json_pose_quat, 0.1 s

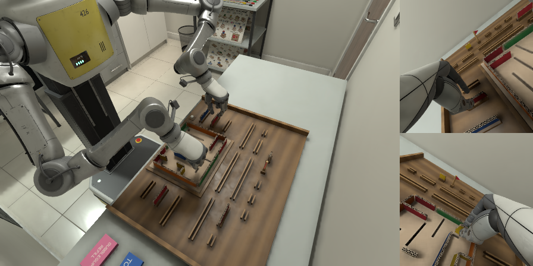R 637 -99 97, -5 12 -99, 100 1 -5, 0, tips 17 41 134, 18 58 136, 7 49 68, -11 47 61. L 579 161 73, 0 -1 -100, -100 -1 0, 6, tips 16 -34 134, 17 -67 135, 7 -47 80, -11 -44 71. Base. Camera 865 -427 698, -35 55 -76, 86 50 -3
{"right": {"position": [0.637, -0.099, 0.097], "rotation": [0.063, -0.704, -0.707, -0.025], "gripper": 0.000, "thumb": [0.017, 0.041, 0.134], "index": [0.018, 0.058, 0.136], "middle": [0.007, 0.049, 0.068], "ring": [-0.011, 0.047, 0.061]}, "left": {"position": [0.579, 0.161, 0.073], "rotation": [0.002, 0.710, -0.705, 0.002], "gripper": 0.006, "thumb": [0.016, -0.034, 0.134], "index": [0.017, -0.067, 0.135], "middle": [0.007, -0.047, 0.080], "ring": [-0.011, -0.044, 0.071]}, "base": [0.000, 0.000, 0.000]}

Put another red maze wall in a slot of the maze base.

{"right": {"position": [0.639, -0.100, 0.083], "rotation": [0.060, -0.707, -0.704, -0.029], "thumb": [0.018, 0.054, 0.130], "index": [0.020, 0.045, 0.131]}, "left": {"position": [0.578, 0.162, 0.057], "gripper": 0.004, "thumb": [0.017, -0.037, 0.134], "index": [0.017, -0.065, 0.135], "ring": [-0.011, -0.044, 0.070]}}
